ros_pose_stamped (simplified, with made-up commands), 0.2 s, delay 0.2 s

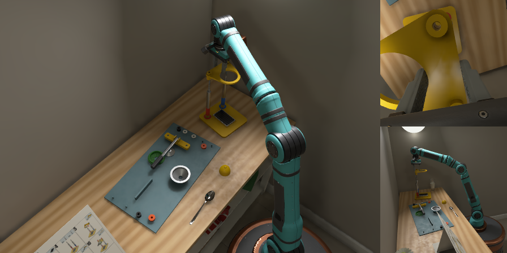R 783 -51 350, 0 0 -100, 98 21 0, 45. Base. Camera -181 640 1347, 56 -31 -77, -49 -87 0
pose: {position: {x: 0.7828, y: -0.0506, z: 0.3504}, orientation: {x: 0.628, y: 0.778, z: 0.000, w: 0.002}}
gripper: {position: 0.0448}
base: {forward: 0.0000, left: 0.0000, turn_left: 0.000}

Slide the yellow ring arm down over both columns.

pose: {position: {x: 0.7911, y: -0.0581, z: 0.3495}, orientation: {x: 0.627, y: 0.779, z: 0.000, w: 0.001}}
gripper: {position: 0.0321}
base: {forward: -0.0001, left: -0.0001, turn_left: 0.000}
